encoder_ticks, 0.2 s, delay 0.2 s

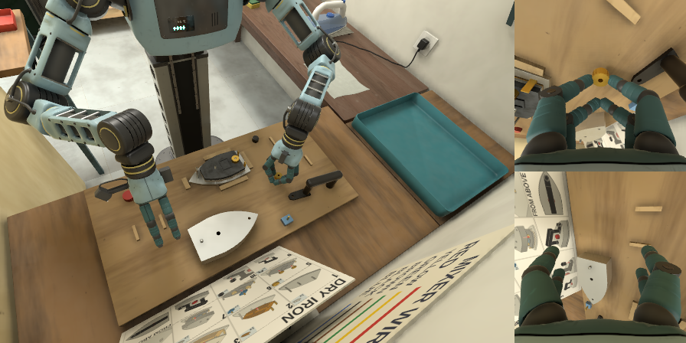R joints 30 45 -28 112 -140 92 34, 534 -269 934, 43 -3 -90, -90 -2 -43, 112, tips 19 -64 131, 19 64 131, -19 64 131, -19 -64 131. L joints 53 30 -64 91 -119 78 82, 521 73 859, 15 -25 -96, 86 50 1, 17, tips 18 17 130, 19 -16 130, -19 -5 127, -19 6 127. Torso joints 710. Base. Camera 803 -249 1507, -42 36 -83, 49 86 13
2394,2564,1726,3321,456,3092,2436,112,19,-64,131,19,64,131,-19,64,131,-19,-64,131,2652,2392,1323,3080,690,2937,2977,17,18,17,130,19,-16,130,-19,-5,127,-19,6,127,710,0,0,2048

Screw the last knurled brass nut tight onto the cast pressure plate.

2393,2564,1726,3321,456,3092,2436,111,19,-64,131,19,64,131,-19,64,131,-19,-64,131,2657,2381,1324,3103,674,2963,3051,2,18,5,126,19,4,122,-19,2,123,-19,-1,123,710,0,0,2048
